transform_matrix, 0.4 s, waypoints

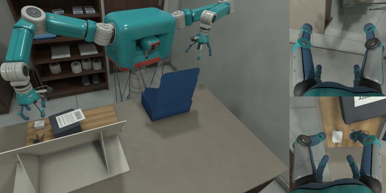R 235 -700 929, 0 1 -100, 51 -86 0, 70, tips 0 -42 123, 42 0 123, 0 41 123, -42 0 123. L 301 253 1027, 0 0 -100, -72 -70 0, 126, tips 0 73 123, 72 0 123, 0 -73 123, -73 0 123. Base. Camera 954 -630 1531, -61 45 -65, 55 83 6
right matrix: 0.862 0.508 0.005 0.235 0.508 -0.862 0.006 -0.700 0.007 -0.003 -1.000 0.929; gripper: 0.070; thumb: 0.000 -0.042 0.123; index: 0.042 0.000 0.123; middle: 0.000 0.041 0.123; ring: -0.042 0.000 0.123
left matrix: 0.698 -0.716 0.002 0.301 -0.716 -0.698 0.004 0.253 -0.001 -0.005 -1.000 1.027; gripper: 0.126; thumb: 0.000 0.073 0.123; index: 0.072 0.000 0.123; middle: 0.000 -0.073 0.123; ring: -0.073 0.000 0.123
base: 0.000 0.000 0.000

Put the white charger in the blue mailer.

right matrix: 0.879 0.478 0.005 0.231 0.478 -0.879 0.005 -0.708 0.006 -0.002 -1.000 0.874; thumb: 0.000 -0.041 0.123; middle: 0.000 0.042 0.123
left matrix: 0.698 -0.716 0.002 0.301 -0.716 -0.698 0.004 0.252 -0.002 -0.004 -1.000 1.027; index: 0.073 0.000 0.123; middle: 0.000 -0.074 0.123; ring: -0.072 0.000 0.123
